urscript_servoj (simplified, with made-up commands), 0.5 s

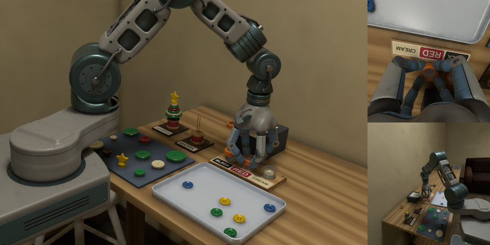R joints -19 52 32 102 2 44 -91, 552 -199 44, 1 -1 -100, 55 83 0, 35, tips 0 -25 156, 26 0 156, 0 29 156, -28 0 156. Torso joints 566. Base. Camera -289 -740 560, 67 63 -40, 71 -70 6
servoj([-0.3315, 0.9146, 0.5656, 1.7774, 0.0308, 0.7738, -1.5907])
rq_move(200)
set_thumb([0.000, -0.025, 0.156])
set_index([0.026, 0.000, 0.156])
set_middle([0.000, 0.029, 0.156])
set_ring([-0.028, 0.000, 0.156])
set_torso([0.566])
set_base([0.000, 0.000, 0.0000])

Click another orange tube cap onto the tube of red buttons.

servoj([-0.3299, 0.9118, 0.5677, 1.7809, 0.0364, 0.7766, -1.5920])
rq_move(188)
set_thumb([0.000, -0.030, 0.157])
set_index([0.031, 0.000, 0.156])
set_middle([0.000, 0.034, 0.157])
set_ring([-0.032, 0.000, 0.157])
set_base([0.000, 0.000, -0.0006])
